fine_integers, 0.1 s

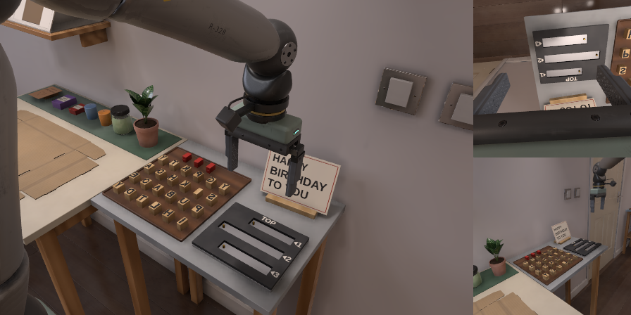R 459 -84 266, 0 0 -100, 0 100 0, 110. Base. Camera 16 -343 645, 68 48 -56, 58 -81 2
45930,-8400,26639,-7,-31415,-42,11000,0,0,0

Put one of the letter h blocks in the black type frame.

45941,-8204,26654,-1,-31416,-1,11000,1,3774,11
